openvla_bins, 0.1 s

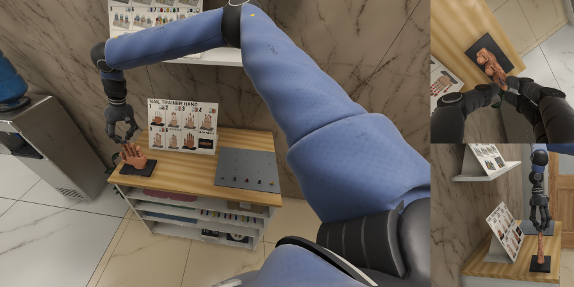R -425 -28 780, -21 74 63, -73 31 -61, 9, tips 0 -17 177, 15 15 178, -15 15 178. Head -26 43. Camera 744, 0 -72 -69

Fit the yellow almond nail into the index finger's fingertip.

131 125 125 128 128 128 20 128 126 128 128 129 128 128 129 128 128 128
